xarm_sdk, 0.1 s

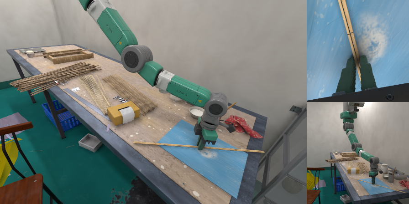R 588 16 18, 0 0 -100, 47 -88 0, 10. Base. Camera 576 -466 497, -38 75 -54, 87 49 8
arm.set_servo_cartesian([587.6, 15.6, 17.8, -179.8, 0.2, 27.9])
arm.set_gripper_position(76)
base.move(0.0, 0.0, 0.0)

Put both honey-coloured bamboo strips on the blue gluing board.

arm.set_servo_cartesian([587.4, 15.9, 17.2, -180.0, -0.1, 27.9])
arm.set_gripper_position(67)
